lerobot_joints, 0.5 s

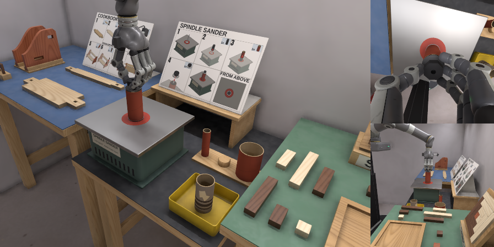R joints 40 78 72 101 123 -83 -25, 610 79 1037, 0 0 -100, 29 -96 0, 35, tips 0 -28 176, 30 23 177, 0 30 178, -30 22 177. Torso joints 987. Camera 129 -654 1399, 60 60 -53, 71 -70 3
{"j1.pos": 39.5, "j2.pos": 78.1, "j3.pos": 71.8, "j4.pos": 100.5, "j5.pos": 123.0, "j6.pos": -83.5, "j7.pos": -25.5, "grip.pos": 23, "thumb_x.pos": 0.0, "thumb_y.pos": -27.7, "thumb_z.pos": 175.6, "index_x.pos": 30.3, "index_y.pos": 22.5, "index_z.pos": 176.7, "middle_x.pos": 0.0, "middle_y.pos": 30.2, "middle_z.pos": 178.5, "ring_x.pos": -30.3, "ring_y.pos": 22.4, "ring_z.pos": 176.7, "t1.pos": 987.5}

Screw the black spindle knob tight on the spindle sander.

{"j1.pos": 35.2, "j2.pos": 68.8, "j3.pos": 62.0, "j4.pos": 100.1, "j5.pos": 128.5, "j6.pos": -71.3, "j7.pos": 30.2, "grip.pos": 13, "thumb_x.pos": 0.0, "thumb_y.pos": -20.4, "thumb_z.pos": 173.4, "index_x.pos": 30.3, "index_y.pos": 21.4, "index_z.pos": 176.7, "middle_x.pos": 0.0, "middle_y.pos": 18.9, "middle_z.pos": 176.0, "ring_x.pos": -30.3, "ring_y.pos": 21.3, "ring_z.pos": 176.7, "t1.pos": 987.7}
